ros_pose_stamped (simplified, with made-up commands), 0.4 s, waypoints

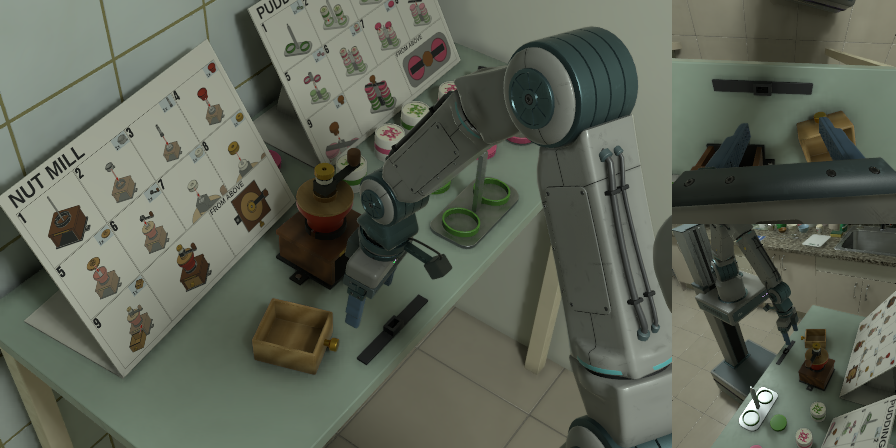R 514 -67 90, 14 4 -99, -29 96 0, 83. Camera -113 550 1095, 54 -47 -70, -67 -74 -1
pose: {position: {x: 0.5141, y: -0.0668, z: 0.0898}, orientation: {x: -0.144, y: 0.987, z: 0.008, w: 0.072}}
gripper: {position: 0.0828}

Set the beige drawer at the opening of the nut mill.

pose: {position: {x: 0.5451, y: 0.0088, z: 0.0753}, orientation: {x: -0.265, y: 0.964, z: 0.001, w: 0.000}}
gripper: {position: 0.0999}
